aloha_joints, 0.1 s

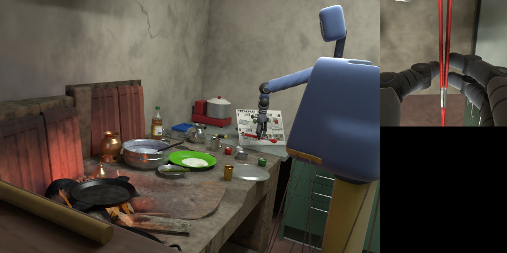R joints 107 60 -129 101 -66 4 -152, 705 -513 133, -2 -1 -100, 19 -98 0, 5, tips 0 -14 175, 15 13 176, -15 14 176. Torso joints 758. Base. Camera -564 1633 748, 66 -72 -23, -72 -69 8
[1.871, 1.041, -2.244, 1.760, -1.160, 0.075, -2.655, 0.04, 0.000, -0.014, 0.175, 0.015, 0.013, 0.176, -0.015, 0.014, 0.176, 0.758, 0.000, 0.000, 0.000]

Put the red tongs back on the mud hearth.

[1.847, 1.037, -2.245, 1.754, -1.140, 0.063, -2.655, 0.00, 0.000, 0.003, 0.166, 0.015, -0.003, 0.168, -0.015, 0.001, 0.171, 0.758, 0.000, 0.000, 0.000]
